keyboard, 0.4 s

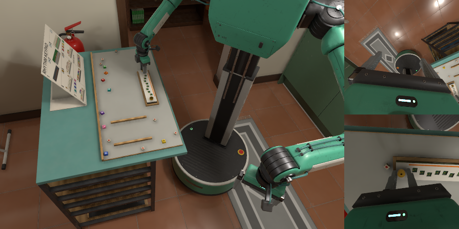R -112 1013 1162, 0 100 0, 47 0 -88, 28. L 311 760 296, 1 100 0, -87 1 49, 110. Base. Camera 1063, 5 78 63, 100 -6 0

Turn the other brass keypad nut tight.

R> d1 q50 L> d1
